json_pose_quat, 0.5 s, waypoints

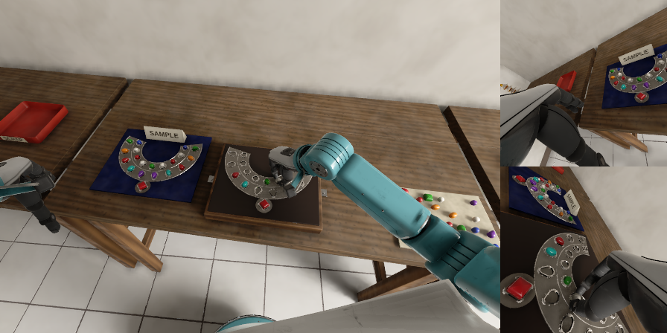R 467 -169 51, 1 0 -100, 94 34 2, 4, tips 15 32 124, 16 58 126, 6 44 72. L 412 302 199, 2 1 -100, -94 -34 -2, 96, tips 15 12 123, 21 -106 124, 4 -106 125. Base. Head -12 53. Camera 122 -15 593, 59 -13 -80, -21 -98 0
{"right": {"position": [0.467, -0.169, 0.051], "rotation": [0.005, 0.574, 0.819, 0.006], "gripper": 0.004, "thumb": [0.015, 0.032, 0.124], "index": [0.016, 0.058, 0.126], "middle": [0.006, 0.044, 0.072]}, "left": {"position": [0.412, 0.302, 0.199], "rotation": [0.008, -0.818, 0.575, -0.004], "gripper": 0.096, "thumb": [0.015, 0.012, 0.123], "index": [0.021, -0.106, 0.124], "middle": [0.004, -0.106, 0.125]}, "base": [0.000, 0.000, 0.000], "head": [-0.211, 0.925]}

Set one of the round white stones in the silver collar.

{"right": {"position": [0.465, -0.171, 0.064], "rotation": [0.006, 0.577, 0.817, 0.005], "gripper": 0.010, "thumb": [0.015, 0.028, 0.124], "index": [0.015, 0.063, 0.126]}, "left": {"position": [0.413, 0.302, 0.200]}}
